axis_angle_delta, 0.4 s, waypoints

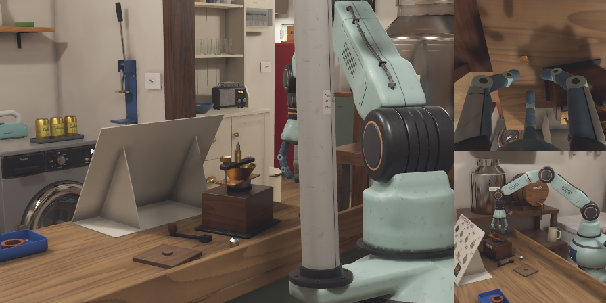R 575 -184 124, 0 0 -100, 15 99 0, 42, tips 0 -29 146, 25 15 146, -25 14 146. Base. Camera -766 710 457, 88 -45 -17, -46 -89 -1

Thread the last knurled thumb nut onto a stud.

position: 0.0 -1.6 -5.2; rotation: 0.00 -0.01 1.00 32.3; gripper: 4.2; thumb: 0.0 0.0 0.0; index: 0.0 0.0 0.0; middle: 0.0 0.0 0.0
